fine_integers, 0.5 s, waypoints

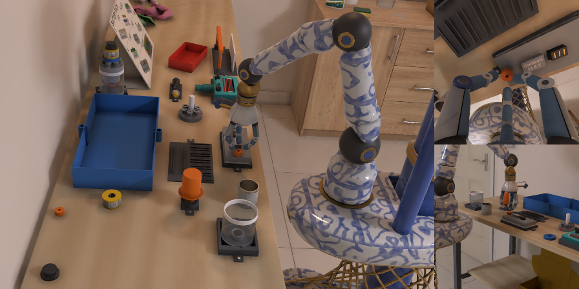R 374 -152 81, 2 1 -100, -83 -56 -2, 28, tips 0 -25 146, 16 12 144, -18 12 145. Base. Camera 574 1213 994, -8 -83 -56, -100 3 9
37373,-15172,8111,-27657,14610,-158,2803,0,-2515,14609,1577,1178,14423,-1762,1184,14508,0,0,0

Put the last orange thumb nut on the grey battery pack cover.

47427,-9724,12113,-29833,7765,-1903,3537,0,-2606,14630,2138,1314,14597,-2187,1330,14664,-3,6,-1
